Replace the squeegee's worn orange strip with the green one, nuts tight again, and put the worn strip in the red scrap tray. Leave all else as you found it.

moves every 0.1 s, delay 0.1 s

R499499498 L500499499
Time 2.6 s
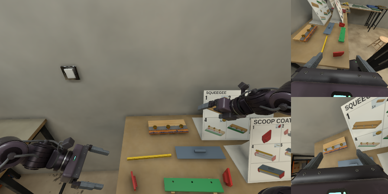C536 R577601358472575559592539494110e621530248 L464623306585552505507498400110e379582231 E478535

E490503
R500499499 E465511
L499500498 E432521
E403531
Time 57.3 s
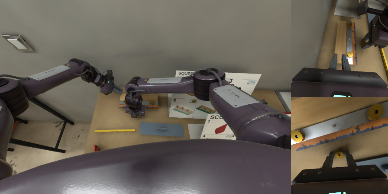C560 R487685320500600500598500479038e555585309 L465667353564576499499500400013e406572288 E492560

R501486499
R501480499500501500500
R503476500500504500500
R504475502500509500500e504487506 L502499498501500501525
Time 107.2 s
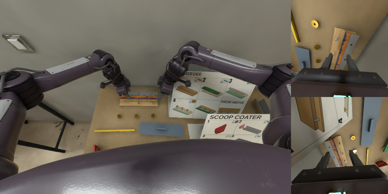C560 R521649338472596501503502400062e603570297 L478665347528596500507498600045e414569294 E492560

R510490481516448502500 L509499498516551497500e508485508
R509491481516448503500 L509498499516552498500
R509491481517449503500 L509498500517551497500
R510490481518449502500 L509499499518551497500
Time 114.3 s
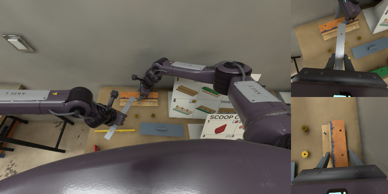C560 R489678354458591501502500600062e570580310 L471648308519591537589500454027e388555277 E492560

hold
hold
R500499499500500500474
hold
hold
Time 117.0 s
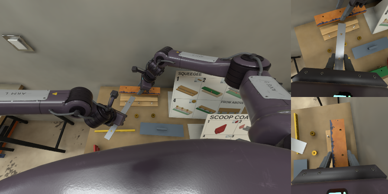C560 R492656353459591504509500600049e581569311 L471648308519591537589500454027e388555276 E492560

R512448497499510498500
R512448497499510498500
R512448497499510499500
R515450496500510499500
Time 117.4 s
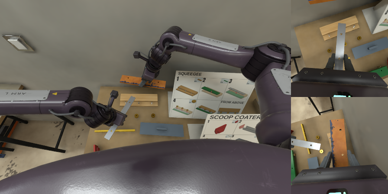C560 R497633352463592509524501597049e588560310 L471648308519591537589500454027e387555277 E492560

R519453495500511498500
R526458493499513498500e518471493
R534464491499514499500e525465487 Le501496503
R541471490500515499500e532467479
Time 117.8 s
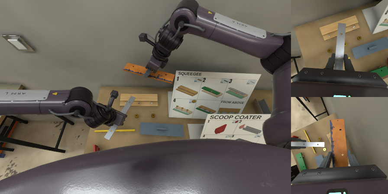C560 R507613350467593515542500591049e598548306 L471648308519591537589500454027e388554277 E492560

R546477489500517500500e533473473
R549483488500518500500e534485469
R550488488500518500500e532495467
R551492488501518500500
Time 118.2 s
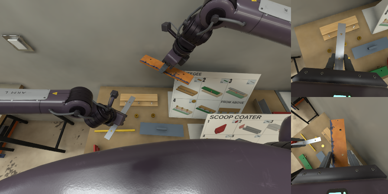C560 R528604346472593524564500577049e613541291 L471648308519591537589500454027e388554277 E492560

R551495488502518500500
R551501487502518501500
R549505487502518501500
R544509489502516501500
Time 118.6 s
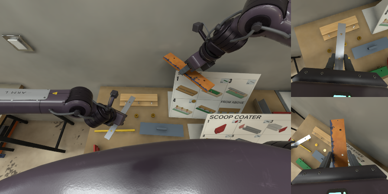C560 R550604341479592533583499556049e625545272 L471648308519591537589500454027e387554277 E492560

R536510491501513502500
R525508493501509501500
R514505495501505500500
R505501498
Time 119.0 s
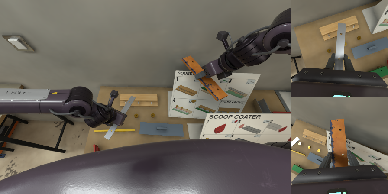C560 R565608338483591538591500540049e629548259 L471648309519591537589500454027e387554278 E492560

R501499499500501500500
hold
hold
hold
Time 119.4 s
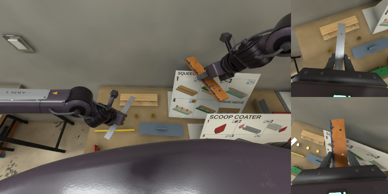C560 R566608337484591539592500539049e629548259 L471648308519591537589500454027e387554278 E492560

hold
R498499498
hold
R498499498
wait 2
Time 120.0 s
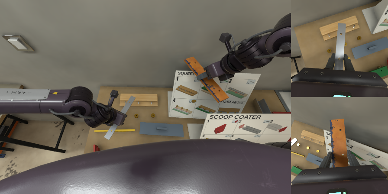C560 R565608337484591539592500539049e629548259 L471648308519591537589500454027e387554278 E492560

B500499499
B497495491
B493487477
B487477462
B482469449
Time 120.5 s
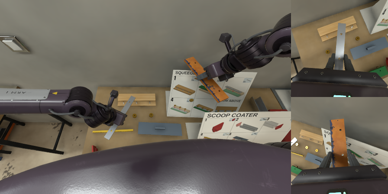C560 R566608337484591538592499539049e634548255 L472648308520591537589499454027e393554278 E492560

B479464439
B477461433
B476460431
B477461434
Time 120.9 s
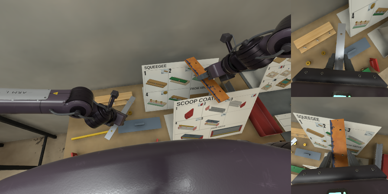C560 R565608337483591538592500539049e632548253 L471648308519591537589500454027e391554279 E492560

B480466441
B484472452
B488480465
B493488480
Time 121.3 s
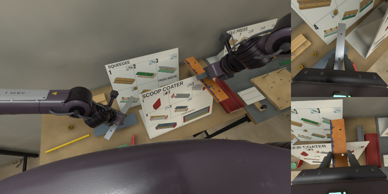C560 R564608337483591539592500539049e628548258 L470648309519591537589500454027e387554278 E492560

hold
hold
hold
hold
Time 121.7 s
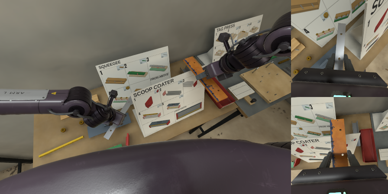C560 R564608337484591538592500539049e629548260 L470648309519591537589500454027e387554277 E492560

hold
hold
hold
hold
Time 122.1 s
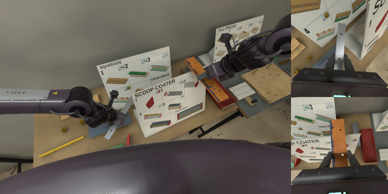C560 R565608337483591539592500539049e629548259 L471648308519591537589500454027e387554278 E492560

hold
hold
R504497501
R511494505
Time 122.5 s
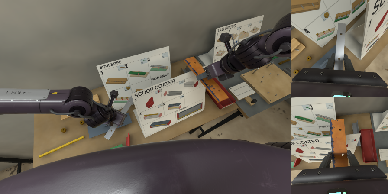C560 R566608337484591538592500539049e629548258 L471648308519591537589500454027e388554277 E492560

R520490511
R529487517
R536488523 L500499499
R541491527500501499500
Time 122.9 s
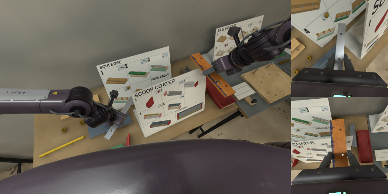C560 R576604344483591538592500539049e629548257 L471648308519591537589500454027e387554278 E492560

R543496528
R543501527501500499500
R543506527
R542510526
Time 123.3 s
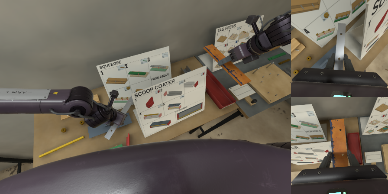C560 R596604357484591538592500539049e629547260 L471648308519591537589500454027e387554278 E492560

R540516525
R537521524
R531528520500501498500
R524535515
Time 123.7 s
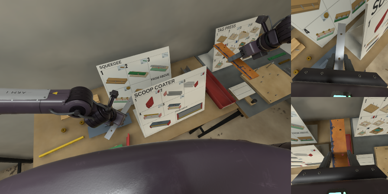C560 R613612368484591538592500539049e626548268 L471648308519591537589500454027e387554277 E492560

R514542508501500499500
R506547503e496505510
R501551500
R499551499
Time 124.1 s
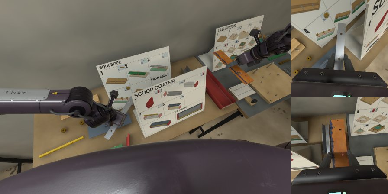C560 R619632372485591539592499539049e624551273 L471648308519591537589500454027e387554277 E492560

R498554497
R497553498
R497552498
R497549498
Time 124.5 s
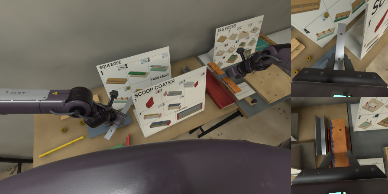C560 R620656372485591539592498539049e621558279 L471648308519591537589500454027e387554277 E492560

R498544497
R497538497
R497531498
R498524498
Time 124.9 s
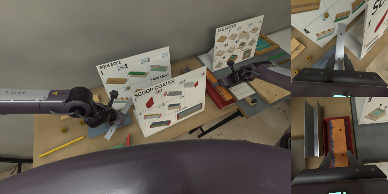C560 R619675372485591539592499539049e615567285 L471648308519591537589500454027e387554277 E492560

R498517498
R498511498
R499506498
R500502499500500500510
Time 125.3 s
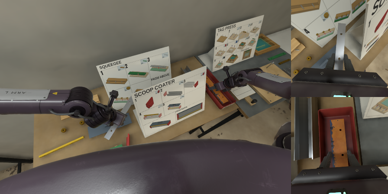C560 R619683372485591539592498539049e612571287 L471648308519591537589500454027e387554277 E492560

R499500499500500500506
R499500498
hold
hold
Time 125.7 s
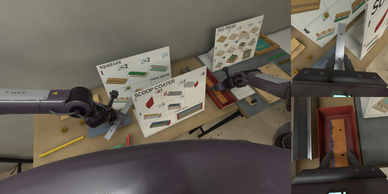C560 R619684372485591539592499539060e612572287 L471648308519591537589500454027e387554277 E492560

hold
hold
hold
hold
hold
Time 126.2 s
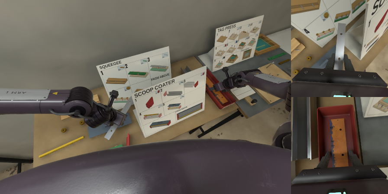C560 R619684372485591539592499539055e612572287 L471648308519591537589500454027e387554277 E492560

hold
hold
R499495499 L494500499
R499490499 L488500499500499500500
R498482498 L478500500500497500500
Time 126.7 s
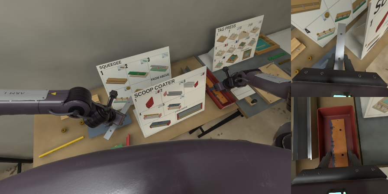C560 R619682372485591539592498539055e613571286 L469648308519591537589500455027e385554275 E492560

R498474498500500500510 L468501501500496500500
R497465498500499500500 L460501501500495500500
R496457499 L455501502500494500500
R494449499500498500500 L453502503501494500500
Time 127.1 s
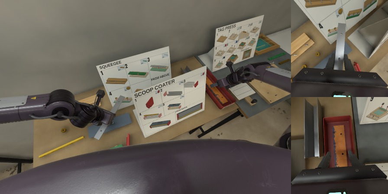C560 R619668372485591539592498539065e619562281 L452649310516591538592500462027e376552260 E492560

R492444499500497500500 L454502503501494500500
R491440500500497499500 L454501502500494500500
R490439499500497499500 L455501502500494500500
R488439499500496500500 L458502502500494500500
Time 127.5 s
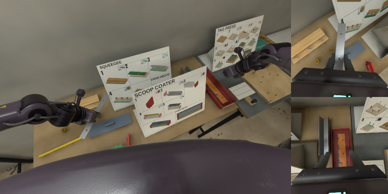C560 R615642372485591539590497543065e624553274 L433650312513591540595500470027e370552242 E492560

R485442498500496500500 L464502502500495500500
R476450495500495500500 L475501501500497500500
R466460492499493501500 L485500500500498500500
R455470488498492502500e500493502
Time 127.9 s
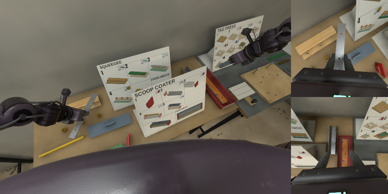C560 R605620370481591538586497551065e626549270 L421651313511591541597500476027e369551234 E492560

R446477484498491502500e498494503 L498499499
R442482482499490502500e497496504
R441486480499490502500 L500499499
R441490478499489501500
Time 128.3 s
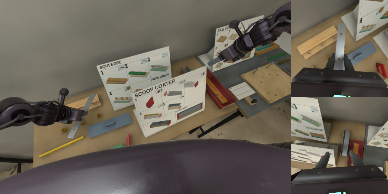C560 R580612363474591533578500562065e626547271 L421650313510591540597500476027e369551233 E492560

R442495475500489500500
R442498474500489500500
R442498474500489500500
R443499473501488499500
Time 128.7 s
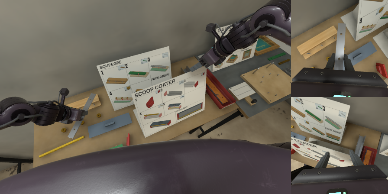C560 R555610353469591528567499575065e623547276 L421650313510591541597500476027e369551234 E492560

R443500473501488499500e486496524
R443499473501489500500e485494526
R443499473501489500500
R443500472501488500500
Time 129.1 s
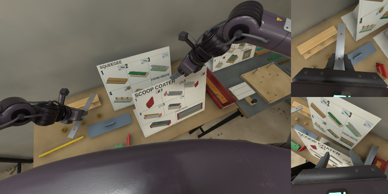C560 R529611341466591524552497585065e617545288 L421650313510591541597500476027e369551234 E492560

R444502471501487500500
R445503470500487500500
R446504469500486500500e462496533
R447504468500486500500e460498531
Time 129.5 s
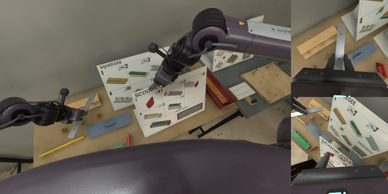C560 R504612328463591517534496594065e603544302 L421650313510591540597500476027e370551234 E492560

R447504467500486500500e456500529
R447505467500485500500
R449507467500485501500
R454511467500487501500
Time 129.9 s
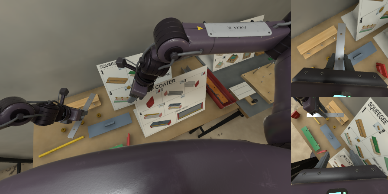C560 R481614314460591508512496599065e582544314 L421650313511591540597500476027e370551233 E492560

R461518466500488501500
R469524466499490501500
R476530466499491500500
R480534466500492500500
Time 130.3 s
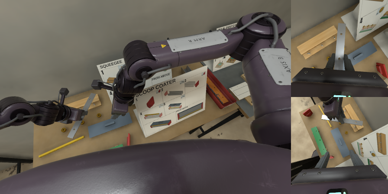C560 R465625300459591501496498600065e565551318 L421650313511591540597500476027e370551233 E492560

R482536466500492500500
R482536466499492501500
R481536466499493501500
R481535466499493500500
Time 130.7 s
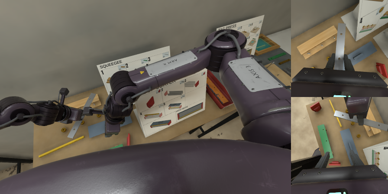C560 R456642285459591495484498599065e551562317 L421650313510591540597500476027e370551233 E492560

R482535466500492500500
R482536466500492501500
R482535467499493501500
R484531470499493501500
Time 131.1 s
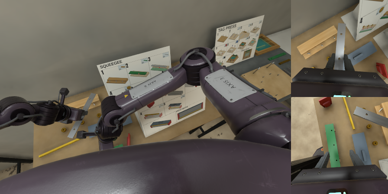C560 R448658270460591489473499596065e538572313 L421650313511591540597500476027e370551234 E492560

R487526475499494501500
R491518482500496501500
R495511489500498501500
R499505495
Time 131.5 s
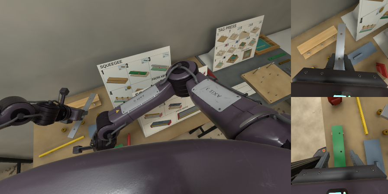C560 R443667262460591486466500594065e531578308 L421650313511591541597500476027e370551234 E492560

R501500498
hold
hold
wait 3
R502500500 L502499499
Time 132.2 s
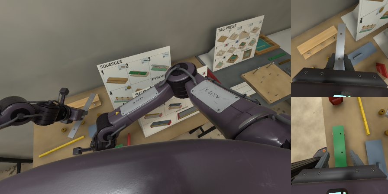C560 R443667262460591486466500594065e531578308 L421650313511591541597500476027e370551234 E492560

hold
hold
hold
R500504499
R499510498
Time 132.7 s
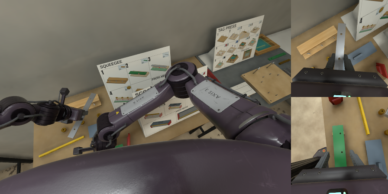C560 R443667262460591486466500594065e531578308 L422650313511591541597500476027e370551234 E492560

R499517497
R498522498
R498521498
R500517498e499512491
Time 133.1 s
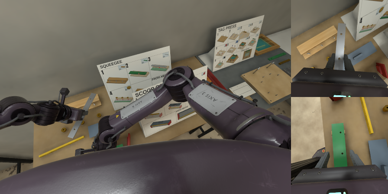C560 R441676262460591486466500594065e529583305 L422650313511591540597500476027e370551234 E492560

R501511499e502512492
R501506499e503510495
R501502499
hold
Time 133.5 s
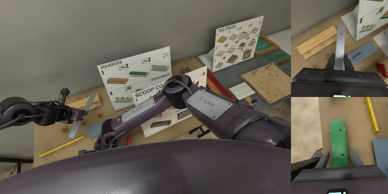C560 R441681261460591486466500594065e531587303 L422650313510591540597500476027e370551234 E492560

hold
R501500499500500500470
hold
hold
hold
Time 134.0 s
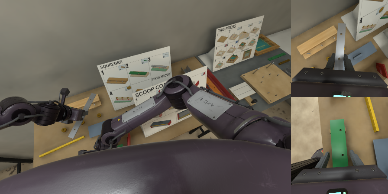C560 R441681261460591486466500594051e531587303 L422650313511591541597500476027e370551234 E492560

hold
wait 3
R501497499
R501494499
R501486500
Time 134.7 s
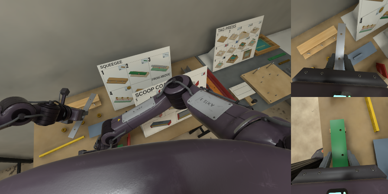C560 R441680261460591486466500594049e531587303 L422650313511591541597500476027e370551234 E492560

R502479500
R505472504500502500500
R508468508500503500500
R514470516500505500500
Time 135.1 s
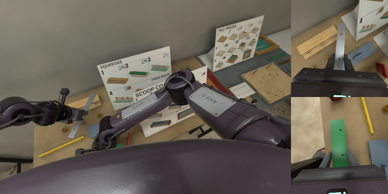C560 R442670263460591487468500595049e534582307 L422650313511591541597500476027e371551234 E492560

R521474523500508499500
R524479527500509500500
R522485526500509500500
R517490519500507500500
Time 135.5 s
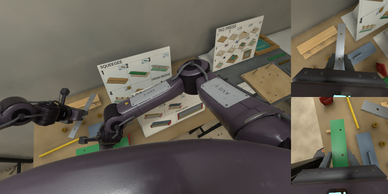C560 R451660273459591491479500598049e546576313 L422650313511591541597500476027e370551234 E492560

R511494511500504500500
R505497505
hold
hold
